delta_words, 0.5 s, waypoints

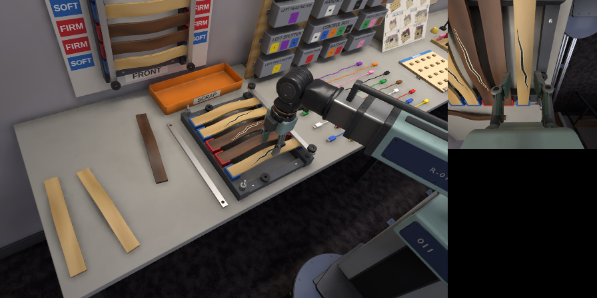R 235 652 569, 0 100 0, 57 0 -82, 43. Base. Camera 1517, 11 77 63, 99 -14 0

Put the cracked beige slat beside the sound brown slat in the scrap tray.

R right 6 down 28 cw 2 B500500500
